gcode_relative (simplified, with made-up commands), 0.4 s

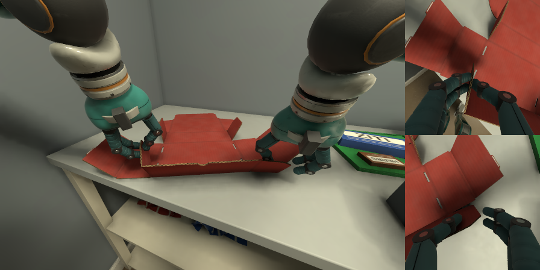R 429 -175 877, 37 -17 -91, -36 -93 3, 37, tips 0 -28 146, 12 26 146, -12 26 146. L 454 132 899, 39 2 -92, 43 -89 16, 0, tips 0 4 143, 12 -8 146, -12 -12 147. Base. Head 0 28. Camera 199 0 1064, 88 0 -47, 0 -100 0

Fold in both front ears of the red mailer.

T1 G91 G1 X-2.6 Y0.3 Z4.7 A0.0 B0.0 C0.0 S31.7
T1 M100 (thumb) 0.0 4.6 0.1
T1 M100 (index) 0.0 -4.4 -0.1
T1 M100 (middle) 0.0 -5.3 -0.1
T2 G91 G1 X0.3 Y0.3 Z0.0
T2 M100 (thumb) 0.0 9.0 8.1
T2 M100 (index) 0.0 -8.5 7.1
T2 M100 (middle) 0.0 -10.8 6.7
